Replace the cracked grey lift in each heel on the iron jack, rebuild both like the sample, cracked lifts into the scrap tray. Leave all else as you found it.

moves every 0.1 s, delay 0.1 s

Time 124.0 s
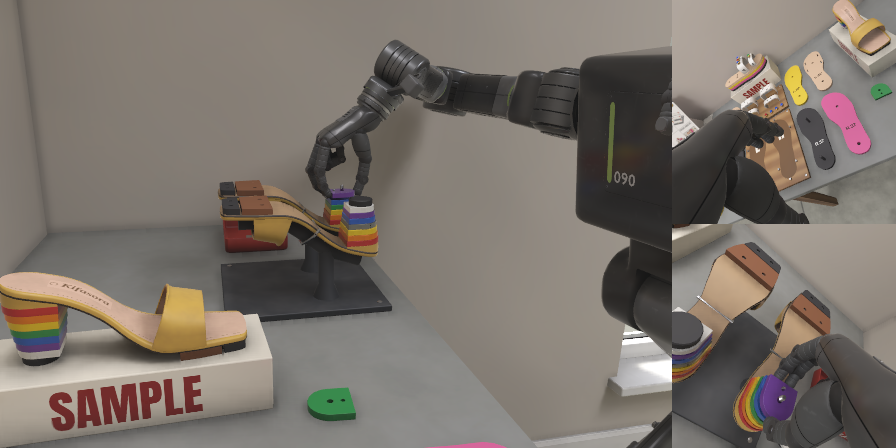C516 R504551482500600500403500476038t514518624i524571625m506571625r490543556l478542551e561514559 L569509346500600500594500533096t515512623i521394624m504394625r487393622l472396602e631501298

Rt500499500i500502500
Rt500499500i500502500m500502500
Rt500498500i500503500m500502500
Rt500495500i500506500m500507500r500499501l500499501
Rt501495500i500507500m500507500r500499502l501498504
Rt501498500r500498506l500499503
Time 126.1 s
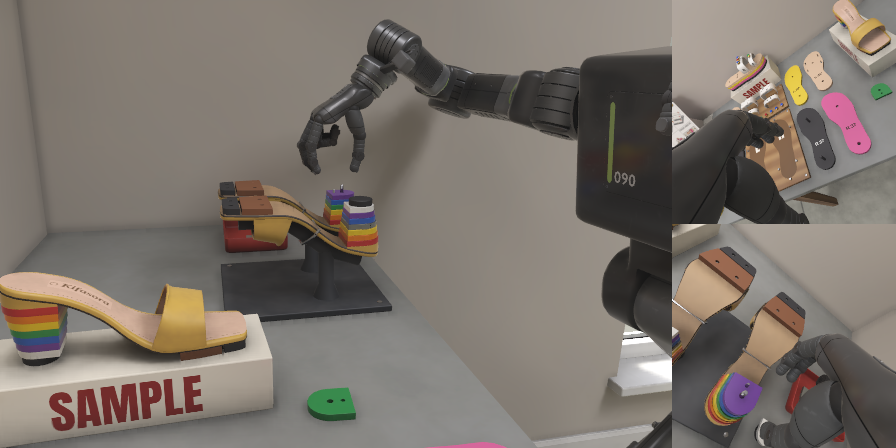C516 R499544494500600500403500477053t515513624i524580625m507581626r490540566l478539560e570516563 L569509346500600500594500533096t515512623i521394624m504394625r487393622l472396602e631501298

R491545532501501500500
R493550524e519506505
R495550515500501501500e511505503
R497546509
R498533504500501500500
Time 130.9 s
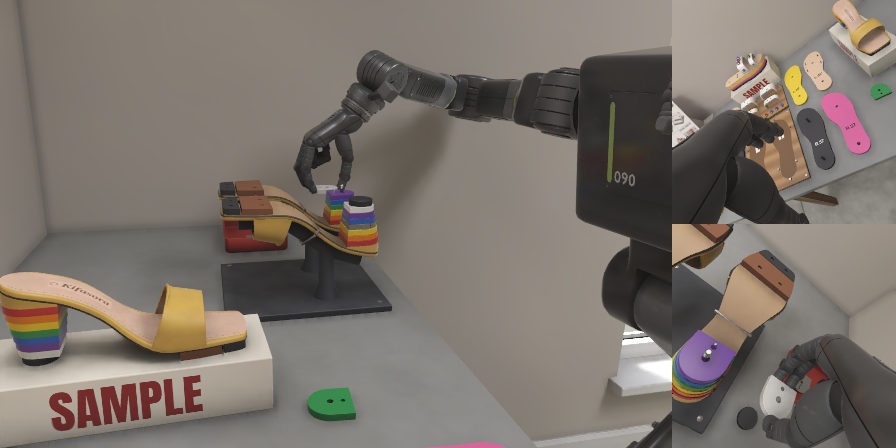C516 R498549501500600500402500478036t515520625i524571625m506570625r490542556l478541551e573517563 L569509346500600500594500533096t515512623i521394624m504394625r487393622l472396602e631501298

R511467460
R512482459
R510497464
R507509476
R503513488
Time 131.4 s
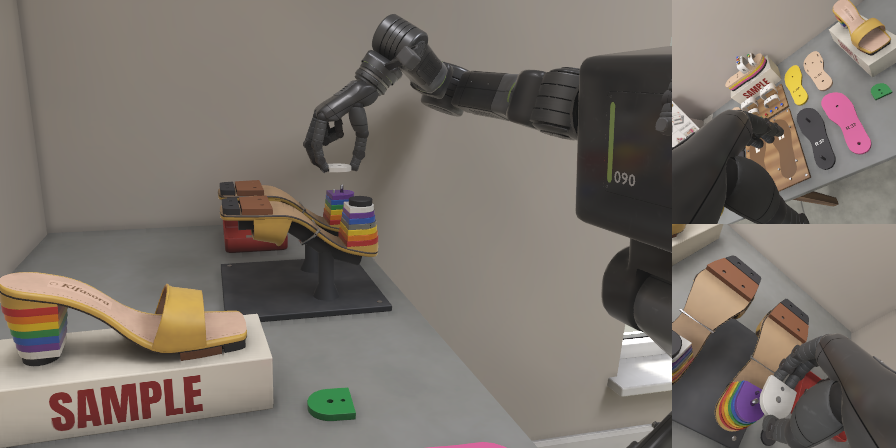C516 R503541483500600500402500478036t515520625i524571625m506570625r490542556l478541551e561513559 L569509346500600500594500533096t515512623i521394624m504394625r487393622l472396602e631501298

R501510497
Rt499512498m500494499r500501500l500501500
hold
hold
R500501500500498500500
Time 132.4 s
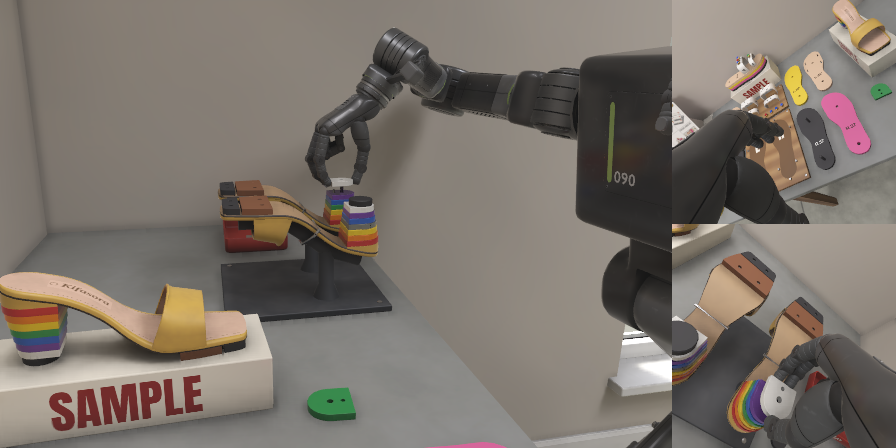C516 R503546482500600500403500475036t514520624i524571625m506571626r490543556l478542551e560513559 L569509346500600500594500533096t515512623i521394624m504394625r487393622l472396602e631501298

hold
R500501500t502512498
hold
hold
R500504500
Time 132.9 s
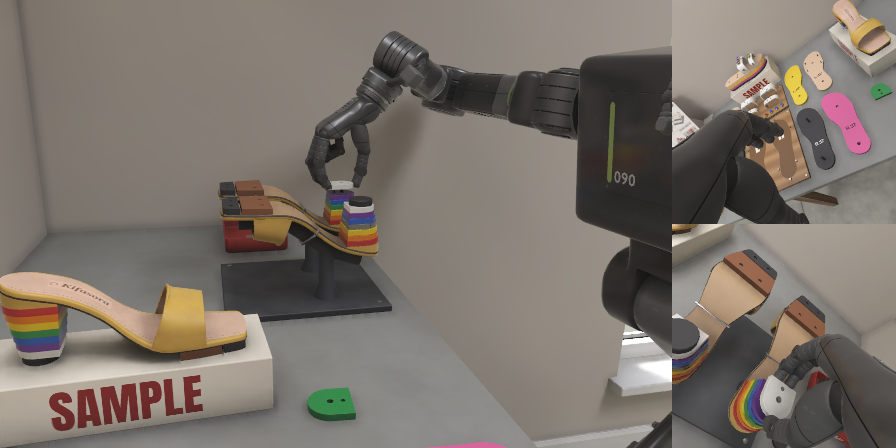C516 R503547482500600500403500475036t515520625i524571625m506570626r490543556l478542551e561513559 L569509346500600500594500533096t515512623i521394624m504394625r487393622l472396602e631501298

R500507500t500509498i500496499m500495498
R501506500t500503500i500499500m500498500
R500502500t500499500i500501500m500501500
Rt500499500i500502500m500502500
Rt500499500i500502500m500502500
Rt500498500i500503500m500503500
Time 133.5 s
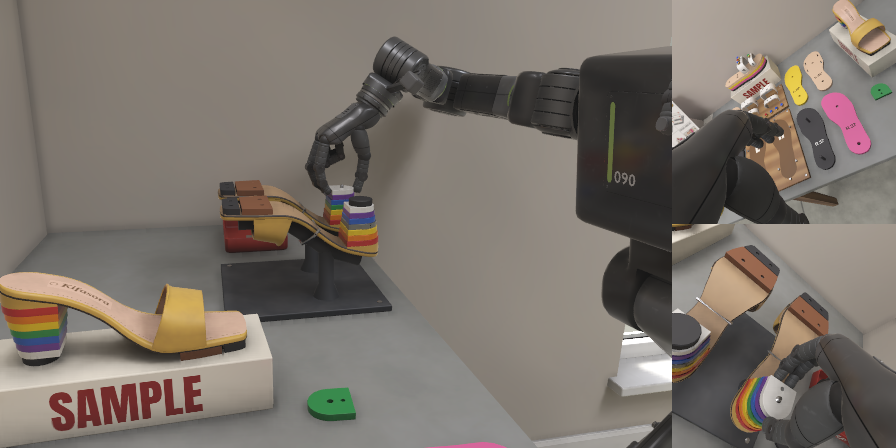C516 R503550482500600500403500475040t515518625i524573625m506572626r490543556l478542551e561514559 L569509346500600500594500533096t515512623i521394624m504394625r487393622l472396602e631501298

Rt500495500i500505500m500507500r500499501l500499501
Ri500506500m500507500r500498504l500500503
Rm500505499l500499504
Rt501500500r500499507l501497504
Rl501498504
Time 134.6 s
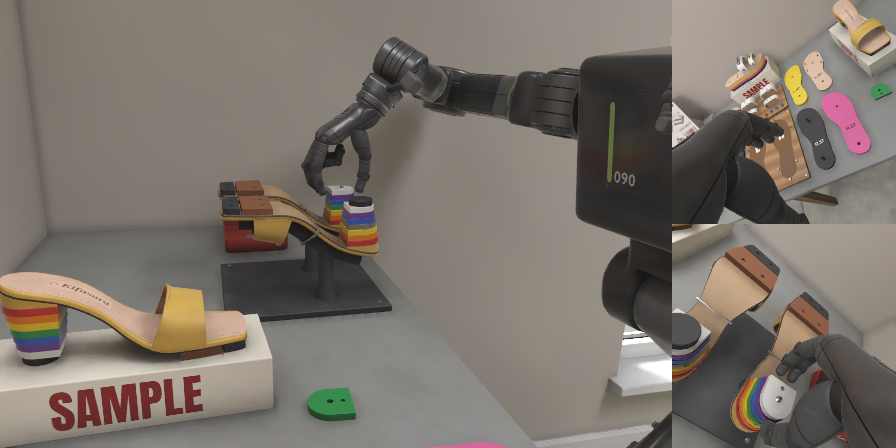C516 R503550482500600500403500475051t515514625i524579625m506580625r490540566l479539559e561514559 L569509346500600500594500533096t515512623i521394624m504394625r487393622l472396602e631501298

R500479501500498500500t500501500i500499500
R497477510500494500500m500499500
R494482520500489500500
R491494531500484500500
R490508537500481500500
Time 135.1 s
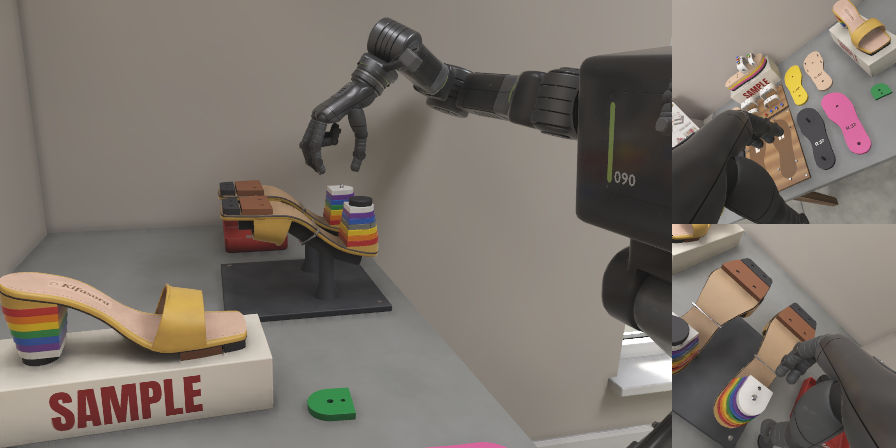C516 R501541489500600500408500461048t515516625i524578625m506578625r490540566l479539560e566514561 L569509346500600500594500533096t515512623i521394624m504394625r487393622l472396602e631501298

R490522537500480500500e529511510
R491531532500480500500e523510507
R492537526500480500500e516506505
R493540521500480501500e510502503
R496543514500480501500e503501502
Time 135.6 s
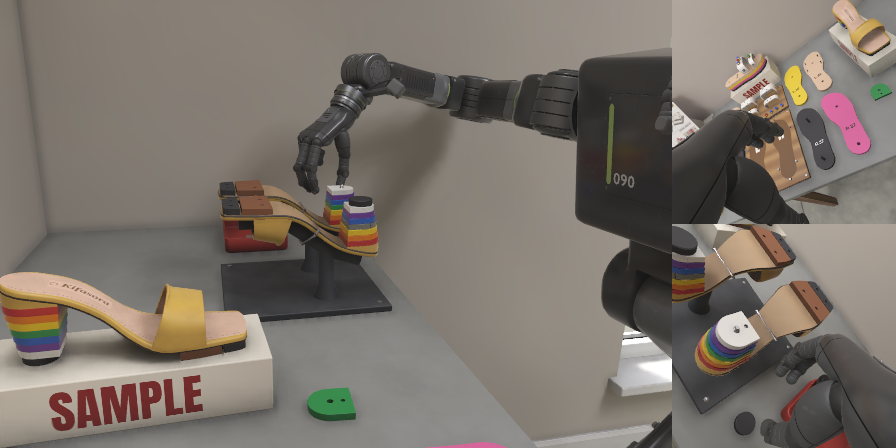C516 R497555504501600500425500434048t515515625i524578625m506578625r490540566l479539560e576518564 L569509346500600500594500533096t515512623i521394624m504394625r487393622l472396602e630501298

R498545510501480501500e496500499
R498541506501482501500e492499499
R499535503500484500500e490499498
R499523501500489500500e492499498
R500513500500494500500e494499499
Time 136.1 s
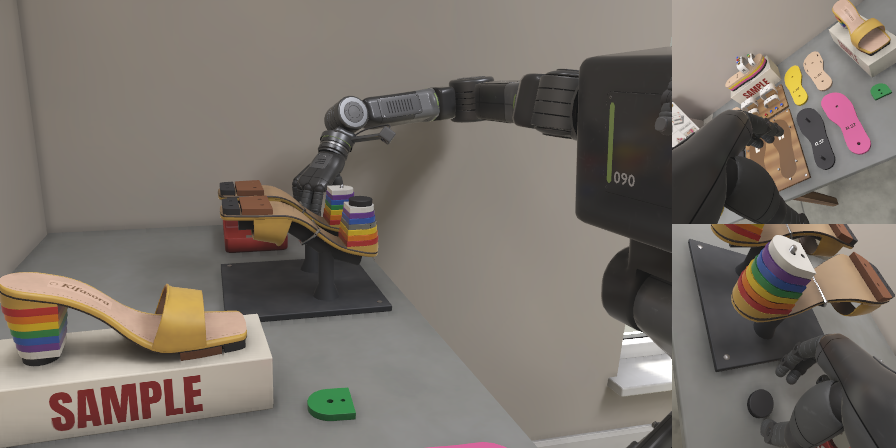C516 R496577508500600500450500413048t515515625i524578625m506578625r490540566l479539560e574518564 L569509346500600500594500533096t515512623i521394624m504394625r487393622l472396602e631501298

R500505499e498500499
R500501499500499500500e499500500
Re500500500
hold
R500501499
R500508498
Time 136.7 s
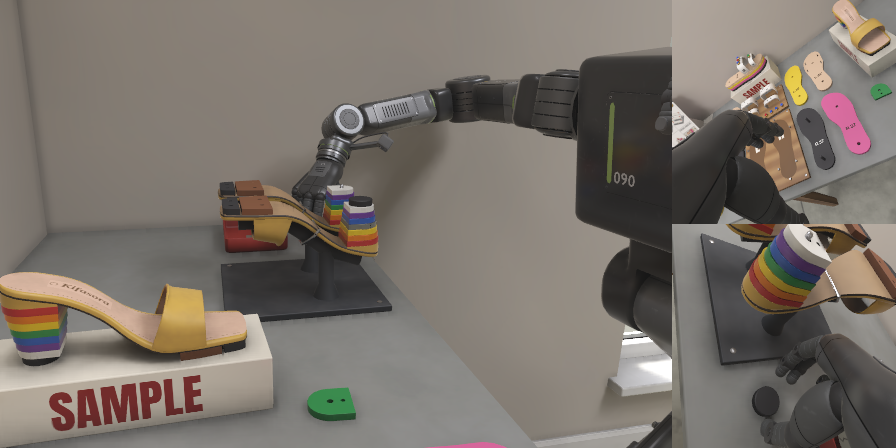C516 R496578508500600500452500412048t515515625i524578625m506578625r490540566l479539560e573518563 L569509346500600500594500533096t515512623i521394624m504394625r487393622l472396602e631501298

R500515497
R499515497
R499511498
R500505500
R501502500
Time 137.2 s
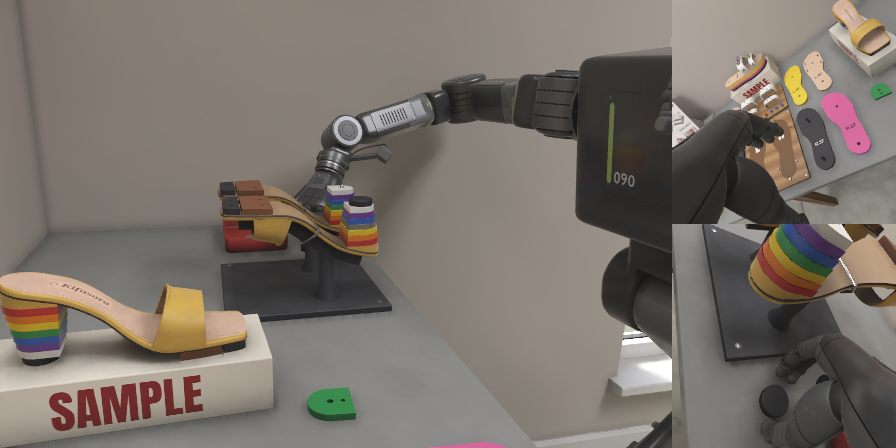C516 R495584507500600500452500412048t515515625i524578625m506578625r490540566l479539560e571517563 L569509346500600500594500533096t515512623i521394624m504394625r487393622l472396602e631501298

hold
Rt500503500i500497500m500497500
Rt500505500i500495500m500495500
Ri500495500
Rt500505500i500495500m500495500
Rt500505500i500495500m500495500
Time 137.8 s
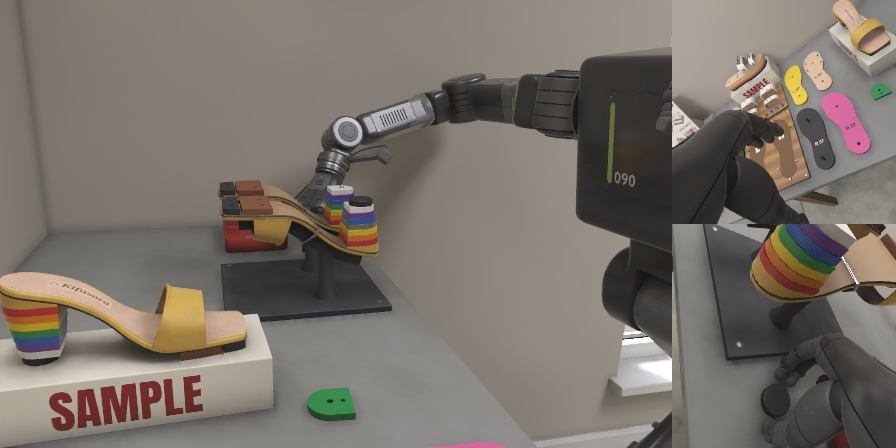C516 R495584508500600500452500412042t515517625i524573625m506573625r490540566l479539560e571517563 L569509346500600500594500533096t515512623i521394624m504394625r487393622l472396602e631501298

Rt500506500i500495500m500495500
Ri500495500m500495500
Rt500507499i500495500m500495500
Rt500507499i500495500m500495500
Rt500507500i500495500m500495500
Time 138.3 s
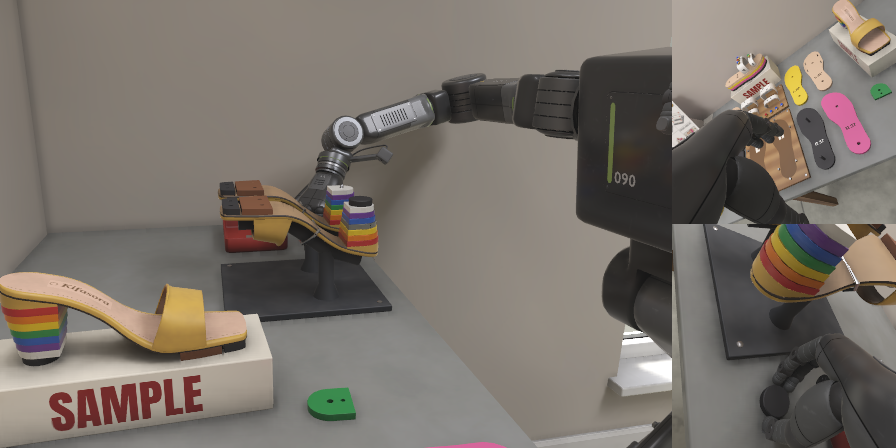C516 R495584508500600500452500412031t515520625i524566626m506566625r490540566l479539560e571517563 L569509346500600500594500533096t515512623i521394624m504394625r487393622l472396602e631501298

Rt501504499i500498499m500499499
Rt501507499m500499499r500500497l500501498
Rl501500497
Rt501508499i499497499m500497499r500500497l501500497
Rr500500497l500500498
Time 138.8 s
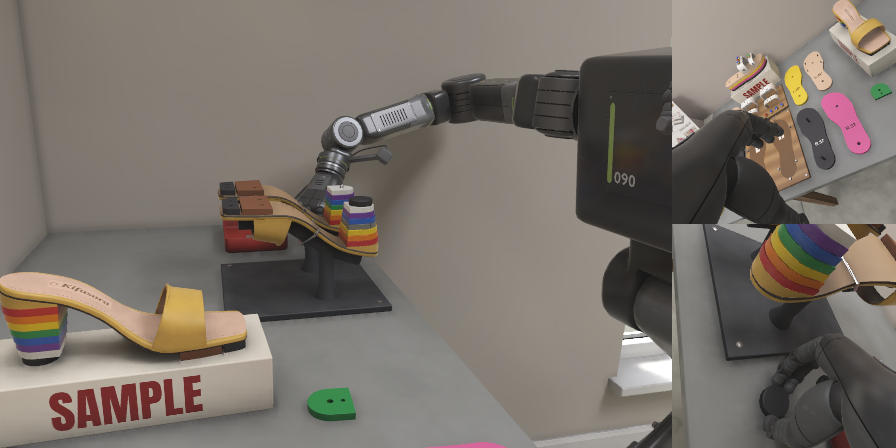C516 R495584507500600500452500412030t515520624i524565625m506565625r490540563l479539557e571517563 L569509346500600500594500533096t515512623i521394624m504394625r487393622l472396602e631501298

hold
Rr500501498l500501498
R500500499
R500496499
R500488499500499501500
R500475499500493501500t500506499
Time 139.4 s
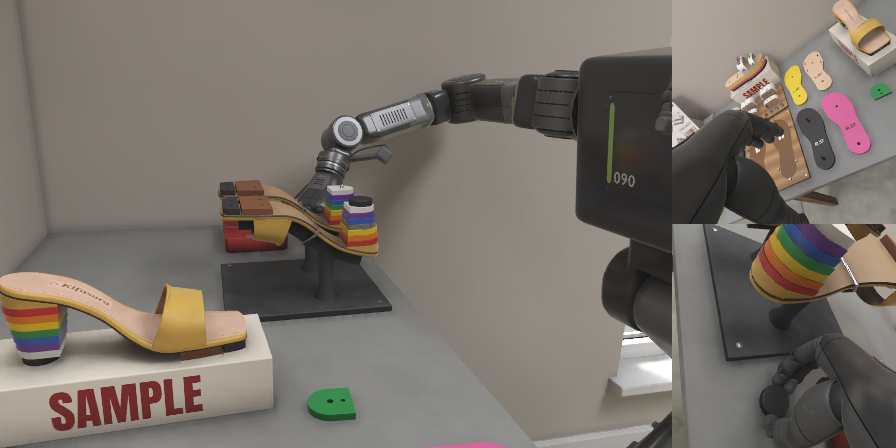C516 R495583507500600500453500412030t515521624i524565625m506565625r490541560l479540554e572517563 L569509346500600500594500533096t515512623i521394624m504394625r487393622l472396602e631501298

R501465499500487500500
R501458497500483500500i500497500
R501456495500481500500
R502455493499480500500
R503456491499480499500t501507499i499496499
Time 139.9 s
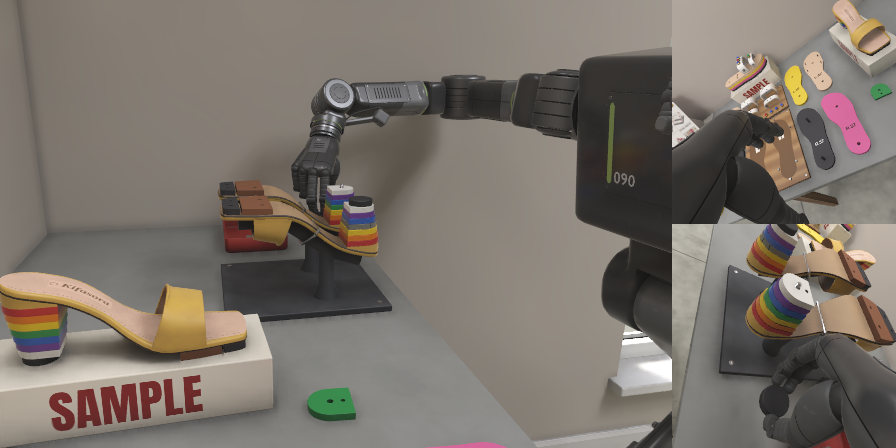C516 R496562506499600499481499402030t515521624i524565626m506565625r490541560l479540554e568516562 L569509346500600500594500533096t515512623i521394624m504394625r487393622l472396602e631501298

R503458488500480500500
R504458485500480500500
R506461480500480500500
R508464476500480499500e475487488
R510472469500480499500e476485486 Le503498501
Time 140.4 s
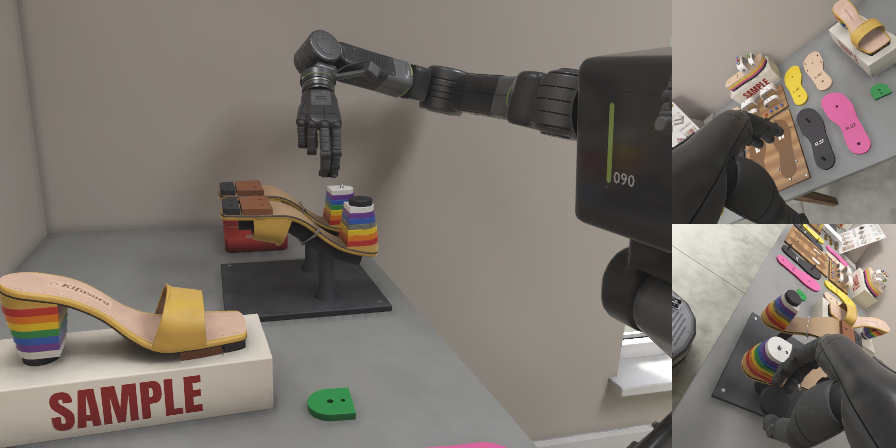C516 R498543499499600499513499401030t515521624i524565626m506565625r490541560l479540554e559513558 L569509346500600500594500533096t515512623i521394624m504394625r487393622l472396602e631501298

R511481465500481499500
R512499466500482500500
R510511471499483500500
R506519483499488499500
R502516493500492500500
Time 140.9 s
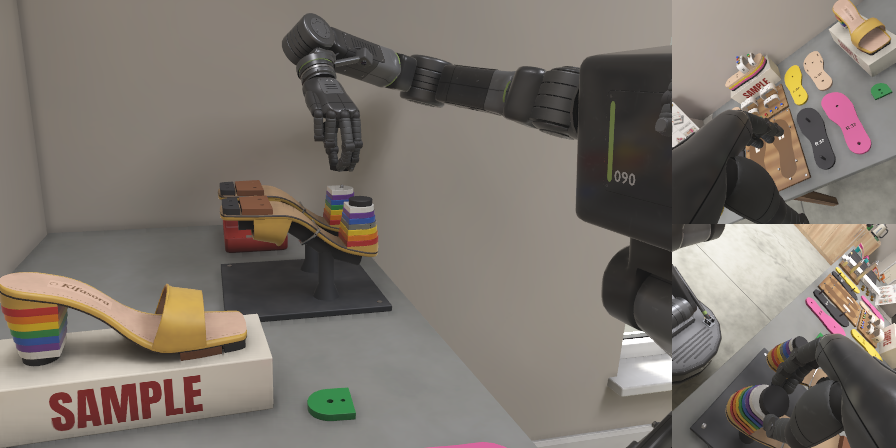C516 R504542482501600498545498411030t515521624i524565626m506565625r490541560l479540554e547509551 L569509346500600500594500533096t515512623i521394624m504394625r487393622l472396602e631500298

R501510499
R501503499500499500500
hold
R500499500
hold
R501500498
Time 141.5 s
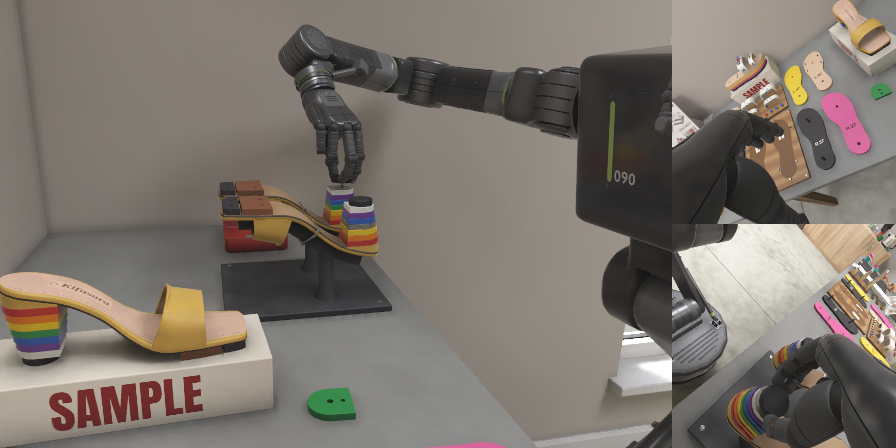C516 R504544482501600498548498412030t515521624i524565626m506565625r490541560l479540554e546509550 L569509346500600500594500533096t515512623i521394624m504394625r487393622l472396602e631500298

R501501496
R501502497
R500503499
R500503500
R500502500
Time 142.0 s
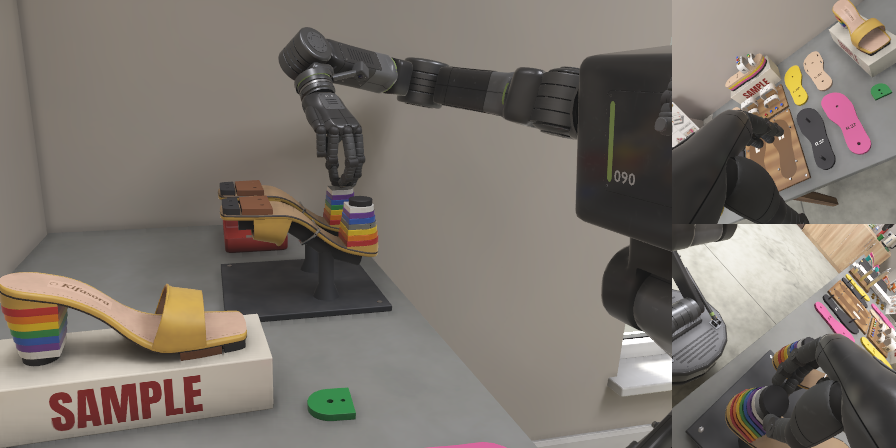C516 R504546481501600498548498412029t515521624i524565626m506564625r490541560l479540554e546509550 L569509346500600500594500533096t515512623i521394624m504394625r487393622l472396602e631500298

R501501499t500506499
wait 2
R500500500
R500500500500502500500t500509499
R500500500500514500500t500513498i499494499m500496499r499501499l500500499
R499500500500528500500t501514498r499501498l500501498
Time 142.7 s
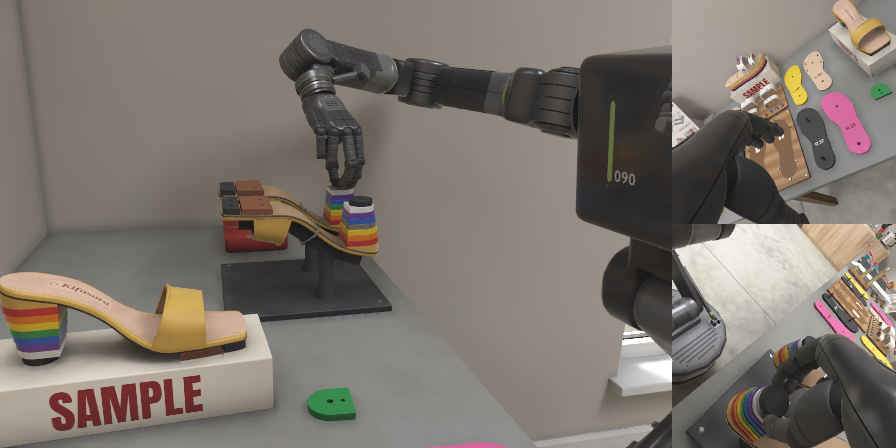C516 R504546481501600499542498409029t514521624i524565625m506564625r490542560l479540554e547510551 L569509346500600500594500533096t515512623i521394624m504394625r487393622l472396602e631500298

R499500501500543500500i499494498r500501497
R499500501500553500500i499493498m500495499l500501498
R500500501499556501500
R500500501499553501500m499494498r500501498
R500500501499551500500
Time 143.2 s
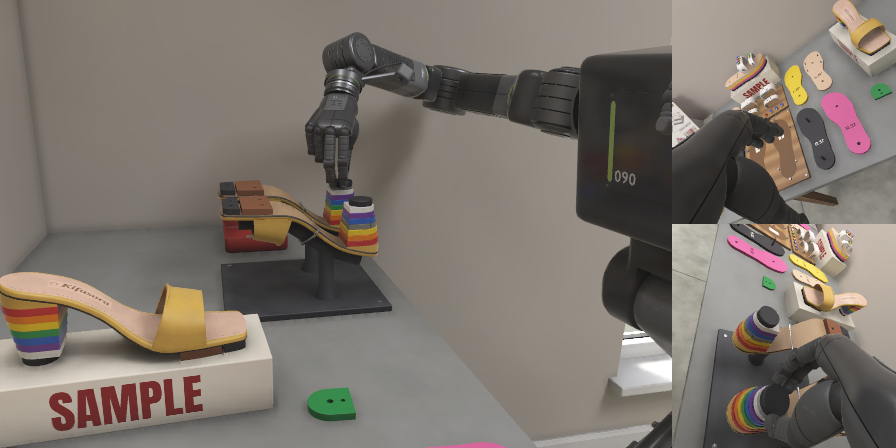C516 R503546482499600498458498409028t513522624i524565626m506564626r490543557l478542551e563514560 L569509346500600500594500533096t515512623i521394624m504394625r487393622l472396602e631500298

R500501501500550500500
R500501501500549500500
R500500500500550500500t504512498
R500500500500551500500
R501500500501554500500e462486482 Le500500501
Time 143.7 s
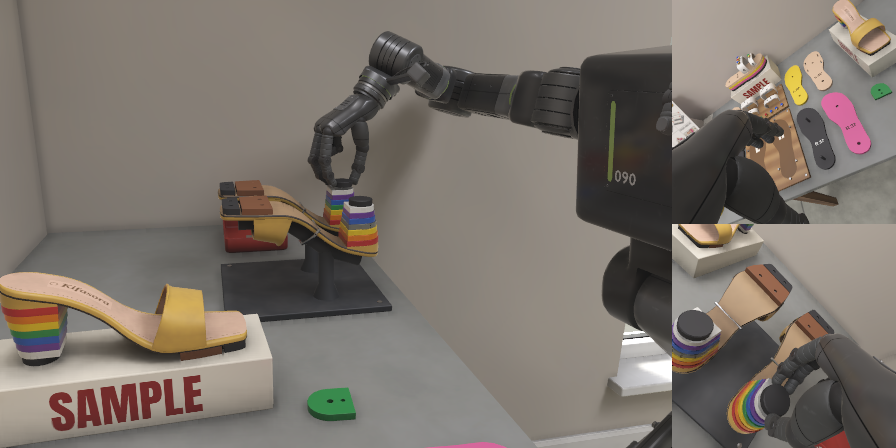C516 R503546482498600499406498466028t514522625i524565626m506564625r490543556l478542551e564514561 L569509346500600500594500533096t515512623i521394624m504394625r487393622l472396602e631500298

R501501500501555500500
R501500500501557500500e448476465 Le500500501
R501501499501558500500
R501500499501551500500e460475461
R501500499501540499500e474469467
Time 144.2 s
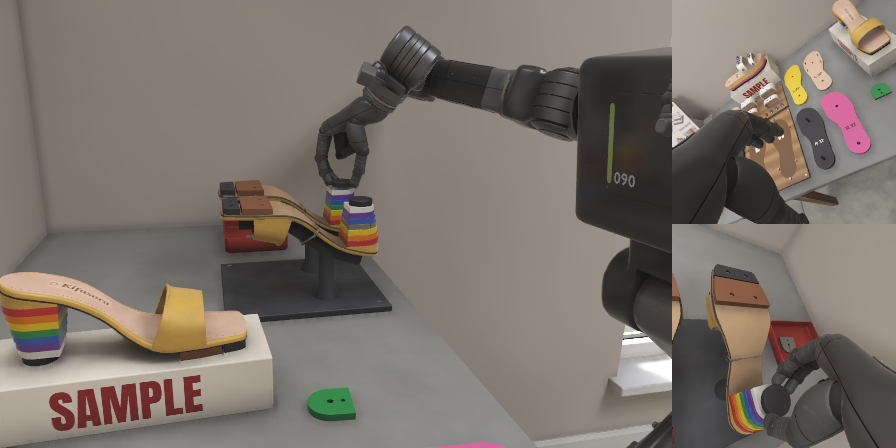C516 R503546482498600500424498565028t514522625i524565626m505565626r490543556l478542551e539503543 L569509346500600500594500533096t515512623i521394624m504394625r487393622l472396602e631501299

R502498500501524499500e488472480 Le498502500
hold
R501498499e500490496
R501496499e501492498
R501496499500500500500e501494499
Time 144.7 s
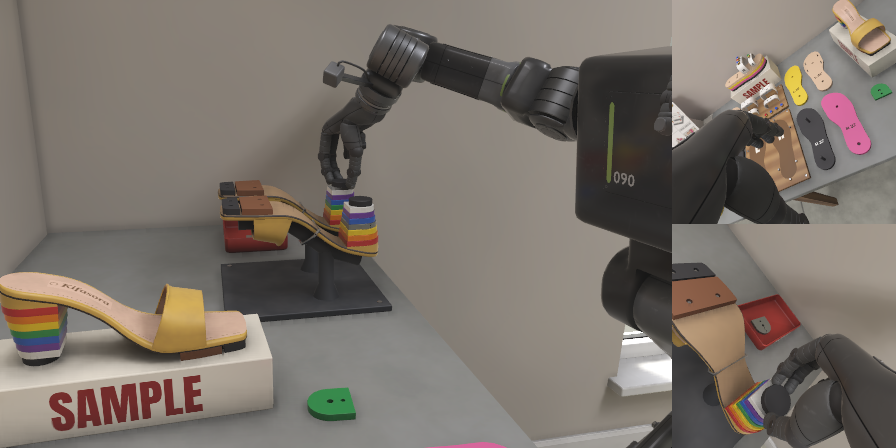C516 R504546483498600502440498580028t515522625i524565626m505565626r490543556l478542551e536494538 L569509346500600500594500533096t515512623i521394624m504394625r487393622l472396602e631501298

hold
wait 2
Rt501506499i499496499m500496498
Rt500501500i500499500m500499500
Rt500499500i500501500m500501500e501494498
Rt500498500i500501500m500501500
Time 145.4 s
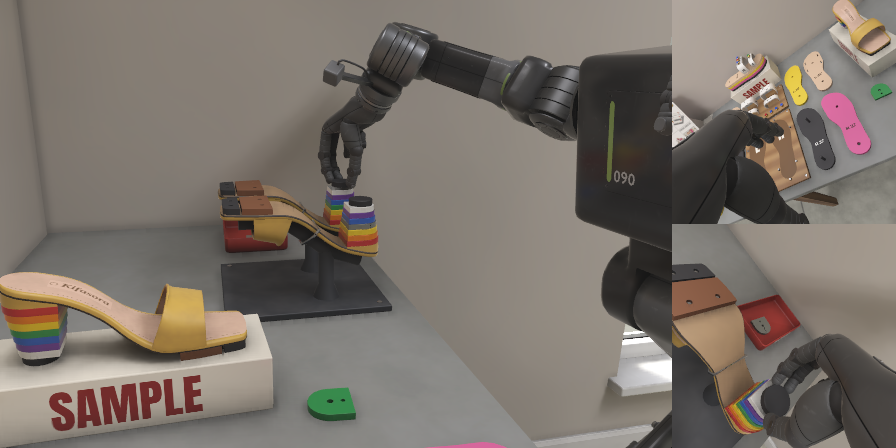C516 R504546482498600501440498580031t515521625i524567626m505567626r490543556l478542551e536493538 L569509346500600500594500533096t515512623i521394624m504394625r487393622l472396602e631501298

Rt500498500i500502500m500502500
Rt500497500i500502500m500502500
Rt500494500i500510499m500509499r500499502l500499502
Rt500497500i500508499r500500504l500499503
Rt500499499m501505499r500499504
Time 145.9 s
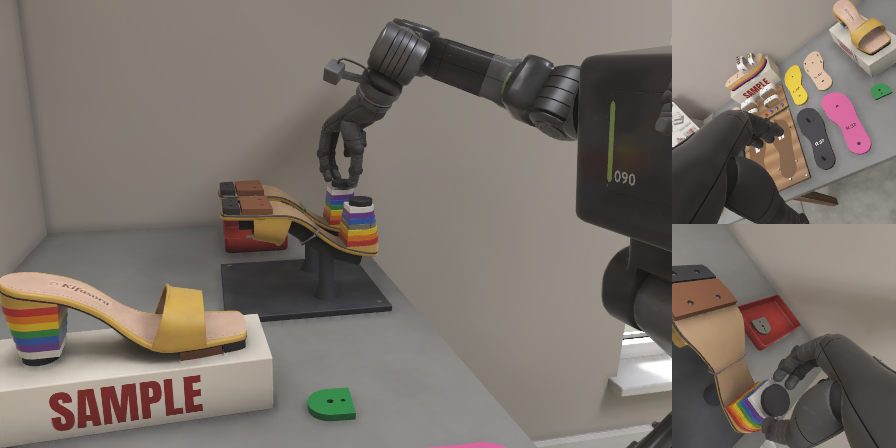C516 R504545482498600502440498580044t515516625i524575625m506575626r490543558l478541553e537492537 L569509346500600500594500533096t515512623i521394624m504394625r487393622l472396602e631501298

Rt500501500i500501500r500497504l501499505
R500500501500494500500t500501500r500497504
R500500501500481500500r500498504l501499504e513503514
R501500500500466500500r500500502
R501500500500452500500r500500502
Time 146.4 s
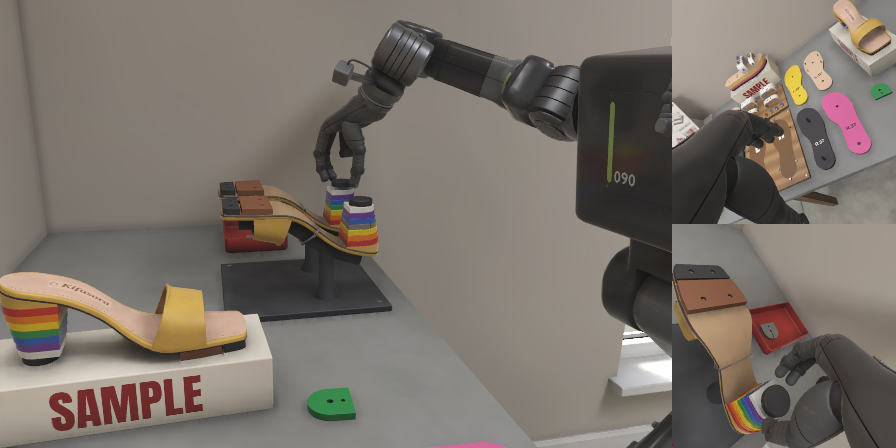C516 R504546482498600501427498568044t515517625i524576625m506576625r490539564l479539558e539493540 L569509346500600500594500533096t515512623i521394624m504394625r487393622l472396602e631501298

R501500501500445500500l500500501
R501500502500444500500r500501502
R501500501500445500500
R500499500499447500500
R499499499499448500500
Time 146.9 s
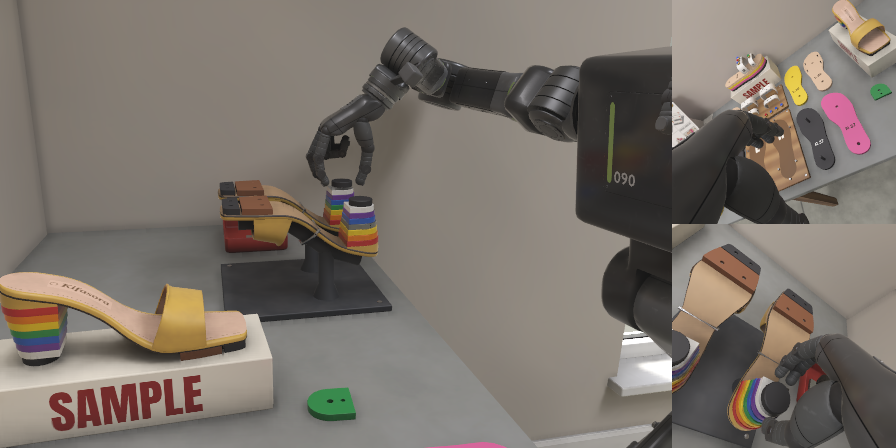C516 R504546482499600500405499470044t515517625i524576625m506576625r490540566l479539560e562513560 L569509346500600500594500533096t515512623i521394624m504394625r487393622l472396602e631501298

R499500500499449500500
R499500500499449500500
R499500500499449500500
R500500499499449501500
R500500499500447501500t500505500i499495500m500495500
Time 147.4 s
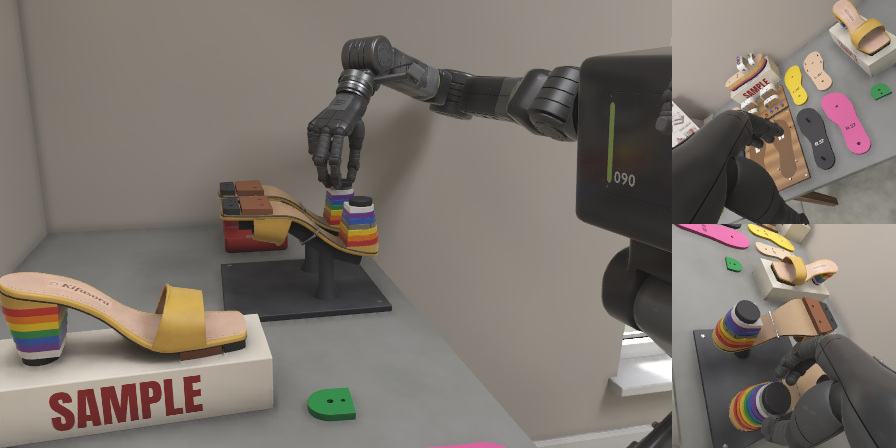C516 R504546482500600499456499410044t515517625i524576625m506576625r490540566l479539560e565515561 L569509346500600500594500533096t515512623i521394624m504394625r487393622l472396602e631501298

R500499500500445500500e468477484 Le500500501
R499499499500447500500t500505500i500495500m500495500
R499498499499454500500t500505500i500495500m500495500
R500500499500474500500t500505500i500495500m500495500
R501499500500503500500t500500499i500495500m500495500
